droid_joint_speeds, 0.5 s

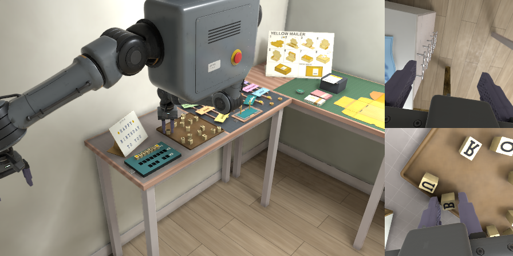R joints 3 0 -1 79 -4 -82 43, 439 -235 30, 0 0 -100, -62 -79 0, 29. L joints 1 75 -21 96 -72 -17 96, 337 526 185, 0 0 -100, 0 -100 0, 94. Torso joints 746. Base. Camera -710 743 977, 60 -60 -53, -71 -71 0

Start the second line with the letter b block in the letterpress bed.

[0.00, 0.00, 0.00, 0.02, 0.00, -0.02, 0.00, 1.00, 0.00, 0.00, 0.00, 0.00, 0.00, 0.00, 0.00, 0.00, 0.000, 0.000, 0.000, 0.000]
